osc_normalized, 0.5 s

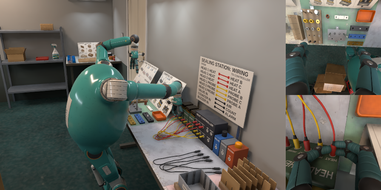R 535 32 38, -2 -22 -98, -12 97 -21, 6, tips 0 -12 129, 12 11 131, -12 11 131. L 298 360 338, 0 0 -100, 0 -100 0, 126, tips 0 75 145, 12 -74 147, -12 -74 147. Base. Camera -163 -1268 733, 29 89 -34, 95 -31 1

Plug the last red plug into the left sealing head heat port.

[-0.052, 0.004, -0.011, -0.002, 0.015, -0.005, 1.00, 0.000, -0.099, 0.057, 0.000, 0.098, 0.039, 0.000, 0.089, 0.041, 0.000, 0.000, 0.000, 0.000, 0.000, 0.000, -1.00, 0.000, 0.000, 0.000, 0.000, 0.000, 0.000, 0.000, 0.000, 0.000, 0.000, 0.000, 0.000]
